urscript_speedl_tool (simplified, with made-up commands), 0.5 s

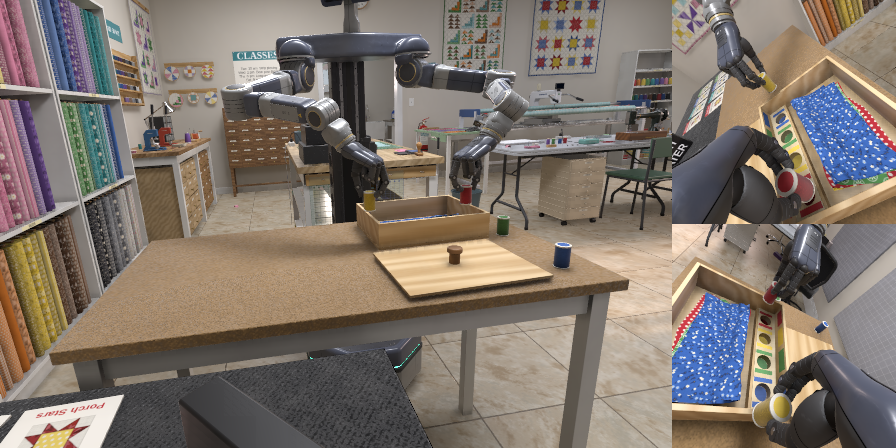R 80 218 1039, 0 100 0, 97 0 -24, 26, tips 15 24 124, 24 65 126, 6 65 125, -10 43 56, -22 42 51. L 350 223 1085, 0 100 0, 97 0 25, 26, tips 15 -26 124, 24 -67 126, 6 -67 125, -10 -43 56, -22 -42 50. Base. Camera 360, -1 28 96, 100 5 0

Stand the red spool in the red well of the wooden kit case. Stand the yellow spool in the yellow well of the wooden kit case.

right: speedl(in_tool([0.001, 0.048, 0.003, 0.00, -0.01, -0.37]), a=5)
right: rq_move(225)
right: set_thumb([0.000, 0.000, 0.000])
right: set_index([0.000, 0.000, 0.000])
right: set_middle([0.000, 0.000, 0.000])
right: set_ring([0.000, 0.000, 0.000])
right: set_little([0.000, 0.000, 0.000])
left: speedl(in_tool([-0.038, -0.030, 0.025, 0.00, -0.02, 0.49]), a=5)
left: rq_move(225)
left: set_thumb([0.000, 0.000, 0.000])
left: set_index([0.000, 0.000, 0.000])
left: set_middle([0.000, 0.000, 0.000])
left: set_ring([0.000, 0.000, 0.000])
left: set_little([0.000, 0.000, 0.000])
set_base([0.000, 0.000, 0.000])
